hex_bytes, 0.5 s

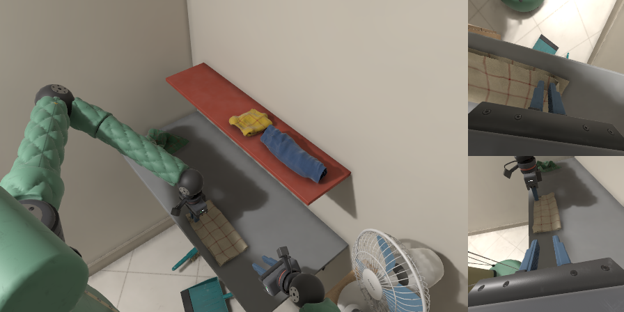R 83 1012 518, -49 58 66, 78 -5 62, 28. L -145 1127 763, -1 100 2, -64 -2 77, 10. Base. Camera 1164, 0 72 69, 100 0 0

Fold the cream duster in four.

7D986777A852881879BEA7FA7F98937F980E840EFD800800800
